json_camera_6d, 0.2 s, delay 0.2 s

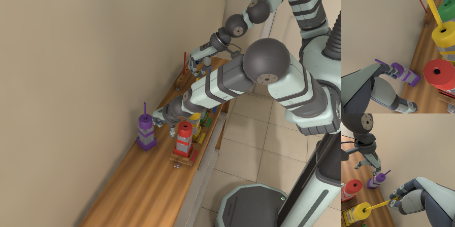R 95 -137 966, -6 73 68, -100 -6 -2, 0, tips 13 31 105, 20 44 106, 6 44 106, -8 34 51. L -21 52 979, -3 73 68, 62 55 -56, 70, tips 13 2 105, 20 -81 106, 5 -81 106, -8 -34 55. Base. Camera 875, 2 -73 -68
{"right": {"position": [0.095, -0.137, 0.966], "rotation": [-0.026, 0.677, -0.735, -0.998, -0.058, -0.019], "gripper": 0.000, "thumb": [0.013, 0.031, 0.105], "index": [0.020, 0.044, 0.106], "middle": [0.006, 0.044, 0.106], "ring": [-0.008, 0.034, 0.051]}, "left": {"position": [-0.021, 0.052, 0.979], "rotation": [0.786, -0.400, 0.471, 0.617, 0.551, -0.562], "gripper": 0.070, "thumb": [0.013, 0.002, 0.105], "index": [0.020, -0.081, 0.106], "middle": [0.005, -0.081, 0.106], "ring": [-0.008, -0.034, 0.055]}, "base": [0.000, 0.000, 0.000]}

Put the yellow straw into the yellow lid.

{"right": {"position": [0.094, -0.132, 0.970], "rotation": [-0.025, 0.677, -0.735, -0.998, -0.058, -0.020], "gripper": 0.000, "thumb": [0.014, 0.037, 0.103], "index": [0.020, 0.041, 0.105], "middle": [0.006, 0.041, 0.104], "ring": [-0.008, 0.034, 0.051]}, "left": {"position": [-0.020, 0.052, 0.979], "rotation": [0.786, -0.400, 0.471, 0.617, 0.551, -0.562], "gripper": 0.070, "thumb": [0.013, 0.002, 0.105], "index": [0.020, -0.081, 0.106], "middle": [0.005, -0.081, 0.105], "ring": [-0.008, -0.034, 0.056]}, "base": [0.000, 0.000, 0.000]}
